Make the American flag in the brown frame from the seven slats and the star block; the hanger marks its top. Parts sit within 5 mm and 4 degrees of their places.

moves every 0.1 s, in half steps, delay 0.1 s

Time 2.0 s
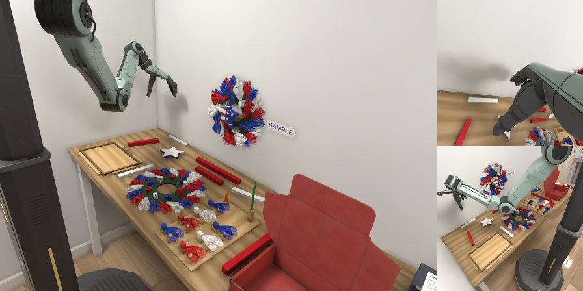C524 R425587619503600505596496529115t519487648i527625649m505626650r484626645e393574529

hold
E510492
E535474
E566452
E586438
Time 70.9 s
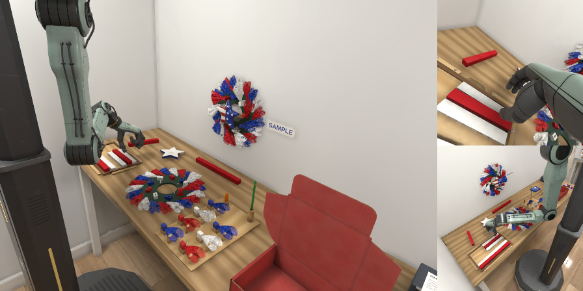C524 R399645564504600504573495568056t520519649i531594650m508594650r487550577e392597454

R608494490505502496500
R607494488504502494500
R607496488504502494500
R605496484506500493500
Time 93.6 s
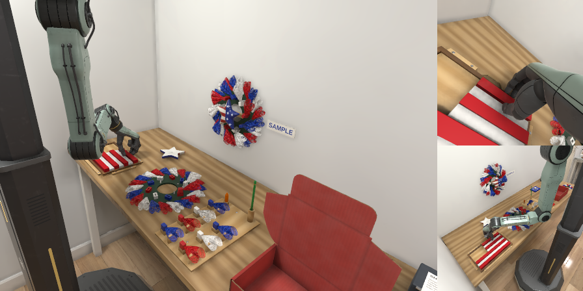C524 R389656570495600494571508570026t519534648i530579650m508578650r486552568e389598465

Rr500498506
R500498500t501499501i500501500r500497508
R502496499t501497501i500503500m500502500r500498508
R509482496t501494500i500506500m500506500
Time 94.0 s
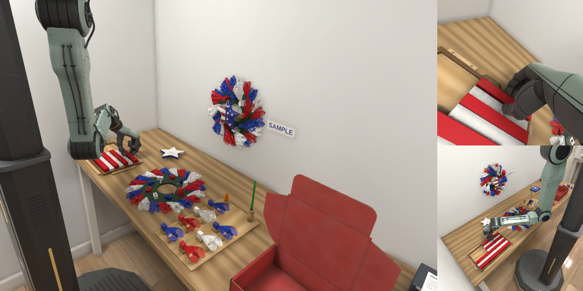C524 R389656570495600494571508570028t519533648i530579650m508580650r487549574e389598465

R524468491t500492500i500508500m500508500r500500503
R551462481500502500500
R576462469501506497500r500500501
R600466460504510494500
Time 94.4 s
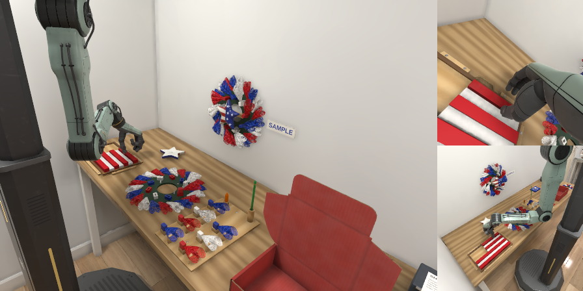C524 R395650568494600494572508569044t519525649i530588650m508588650r487548579e390598462

R613472454507514492500
R616476450507514492500
R614480451504516494500
R610484453502516495500
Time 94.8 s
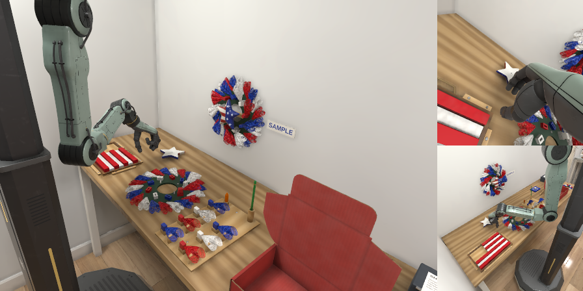C524 R419643558498600499578502563045t519524649i530588650m508588650r487548579e388597452

R609488454500516496500
R609488454498518496500
R610488453501518497500
R612490448502520495500
